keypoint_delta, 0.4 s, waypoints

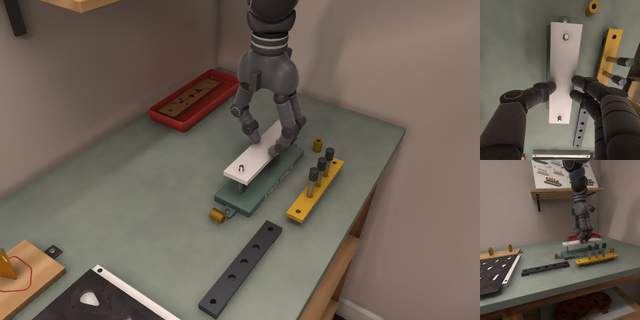R 61 446 628, 2 100 -1, 84 -2 -54, 26, tips 0 -18 177, 15 30 179, -15 30 179. Base. Camera 1403, 2 62 78, 100 -4 0

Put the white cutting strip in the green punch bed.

R501541500512500493487501508t500530484i500474491m500474491 B500500500
